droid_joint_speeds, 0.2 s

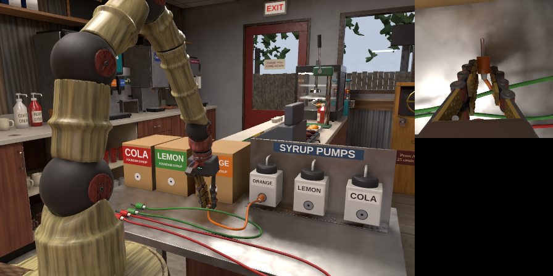R joints 10 9 28 111 0 17 0, 551 -92 852, 24 -4 -97, -19 -98 0, 20. Torso joints 147. Base. Camera -417 -403 1264, 94 31 -18, 31 -95 -1

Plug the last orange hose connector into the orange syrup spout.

[-0.27, 0.06, -0.18, -0.23, -0.16, 0.45, 0.31, 1.00, 0.000, 0.000, 0.000, 0.00]
